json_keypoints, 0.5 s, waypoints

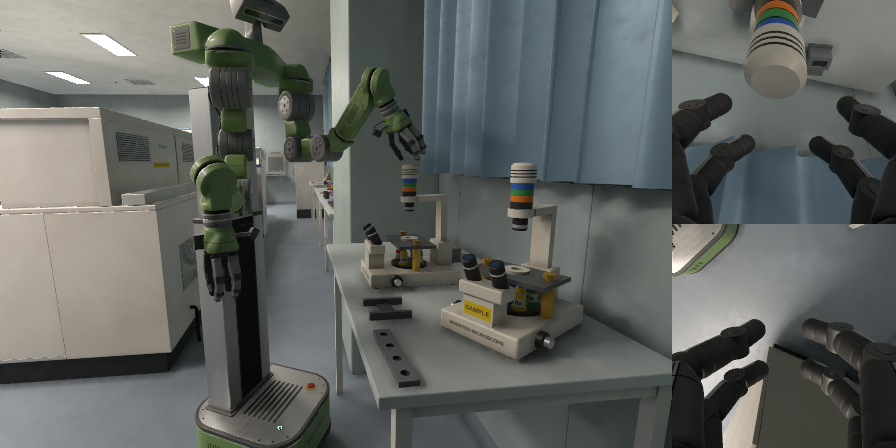R 252 -492 917, 0 1 -100, 83 -56 0, 26, tips 19 -21 147, 18 21 147, -18 21 147, -18 -21 146. L 561 88 1221, 39 37 -84, -69 73 1, 79, tips 19 47 147, 18 -47 147, -18 -32 147, -18 29 147. Base. Camera 777 -1090 1195, -38 91 -17, 92 38 -2
{"right": {"points": [252.0, -492.8, 1036.5, 232.7, -478.8, 916.6, 271.3, -504.8, 916.5], "thumb": [18.6, -21.1, 146.6], "index": [18.4, 21.3, 146.5], "middle": [-18.4, 20.9, 146.8], "ring": [-18.4, -21.1, 146.5]}, "left": {"points": [514.6, 43.9, 1322.3, 527.0, 124.4, 1221.4, 594.7, 52.6, 1220.7], "thumb": [18.7, 47.3, 147.2], "index": [18.4, -47.3, 147.1], "middle": [-18.4, -31.7, 147.3], "ring": [-18.4, 29.4, 147.3]}, "base": [0.0, 0.0, 0.000]}

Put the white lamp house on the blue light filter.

{"right": {"points": [251.1, -492.0, 1037.2, 232.0, -478.2, 917.3, 270.5, -504.1, 917.2], "thumb": [18.7, -21.4, 146.6], "index": [18.4, 21.3, 146.3], "middle": [-18.4, 21.4, 146.7], "ring": [-18.4, -21.3, 146.4]}, "left": {"points": [406.9, 90.6, 1286.9, 421.0, 168.5, 1185.3, 485.3, 100.3, 1185.2], "thumb": [18.7, 43.9, 146.6], "index": [18.4, -44.9, 146.6], "middle": [-18.4, -43.1, 146.9], "ring": [-18.4, 42.8, 147.0]}, "base": [0.0, -0.1, 0.000]}
